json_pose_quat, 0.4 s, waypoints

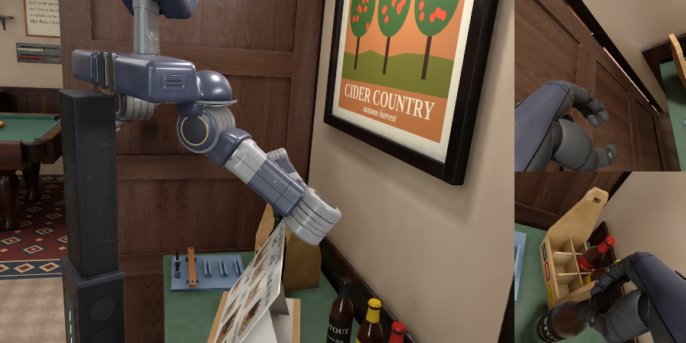R 416 -82 300, 5 4 -100, 82 57 7, 16, tips 15 32 123, 23 63 125, 5 64 124, -10 43 56, -22 41 51. L 421 358 444, 0 -1 -100, -100 0 0, 31, tips 15 -24 125, 24 -70 125, 7 -70 125, -10 -40 66, -22 -39 59. Base. Camera -406 -1053 788, 58 77 -27, 81 -59 6
{"right": {"position": [0.416, -0.082, 0.300], "rotation": [0.014, 0.464, 0.885, 0.032], "gripper": 0.016, "thumb": [0.015, 0.032, 0.123], "index": [0.023, 0.063, 0.125], "middle": [0.005, 0.064, 0.124], "ring": [-0.010, 0.043, 0.056], "little": [-0.022, 0.041, 0.051]}, "left": {"position": [0.421, 0.358, 0.444], "rotation": [0.002, 0.708, -0.706, 0.003], "gripper": 0.031, "thumb": [0.015, -0.024, 0.125], "index": [0.024, -0.070, 0.125], "middle": [0.007, -0.070, 0.125], "ring": [-0.010, -0.040, 0.066], "little": [-0.022, -0.039, 0.059]}, "base": [0.000, 0.000, 0.000]}

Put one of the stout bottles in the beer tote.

{"right": {"position": [0.435, 0.012, 0.322], "rotation": [0.019, 0.565, 0.824, 0.031], "gripper": 0.001, "thumb": [0.018, 0.070, 0.104], "index": [0.020, 0.041, 0.117], "middle": [0.005, 0.045, 0.115], "little": [-0.021, 0.041, 0.052]}, "left": {"position": [0.423, 0.359, 0.443], "rotation": [0.003, 0.708, -0.706, 0.003], "middle": [0.007, -0.069, 0.125], "little": [-0.021, -0.039, 0.059]}}
